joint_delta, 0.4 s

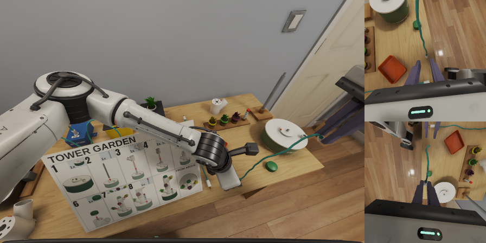R joints 112 80 -92 118 103 -106 -59, 352 -379 291, 0 0 -100, 99 14 0, 12. L joints 86 0 -108 105 63 -48 37, 321 -181 98, 10 -48 -87, -98 -20 0, 31. Torso joints 394. Base. Head 0 49. Camera 148 0 580, 66 0 -75, 0 -100 0

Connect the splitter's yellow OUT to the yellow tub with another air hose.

R499502501498500501497488 L500491498486514503480500 B500500500
